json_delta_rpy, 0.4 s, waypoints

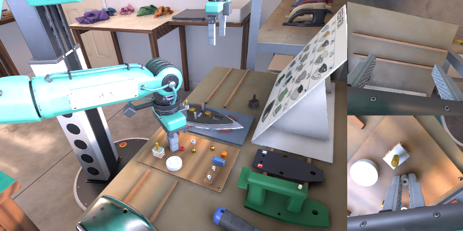R 400 -342 821, 0 0 -100, -58 81 0, 12. L 515 43 987, -1 0 -100, 33 94 0, 91. Base. Camera 528 -794 1254, -20 79 -58, 98 17 -11

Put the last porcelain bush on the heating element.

{"right": {"position": {"x": -1.7, "y": 9.9, "z": 60.0}, "rotation": {"roll": 0.0, "pitch": 0.0, "yaw": -0.2}, "grip": 0.09}, "left": {"position": {"x": 0.1, "y": 0.7, "z": -0.1}}, "base": {"forward": 0.3, "left": -0.2, "turn_left": 0.0}}
